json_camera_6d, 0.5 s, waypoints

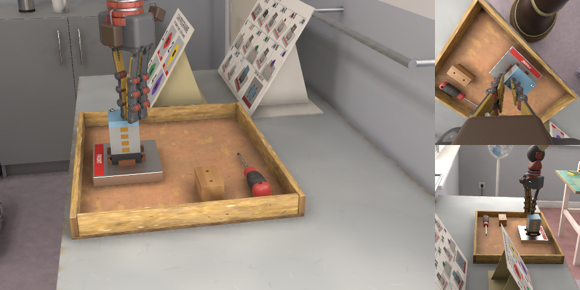R -161 -67 1056, 0 92 39, -83 -22 52, 16. Base. Camera 494, 0 -92 -40
{"arm": {"position": [-0.161, -0.067, 1.056], "rotation": [-0.564, 0.322, -0.760, -0.826, -0.223, 0.519], "gripper": 0.016}, "base": [0.000, 0.000, 0.000]}

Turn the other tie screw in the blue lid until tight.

{"arm": {"position": [-0.154, -0.067, 1.056], "rotation": [0.563, 0.328, -0.759, -0.826, 0.220, -0.518], "gripper": 0.016}, "base": [0.000, 0.000, 0.000]}
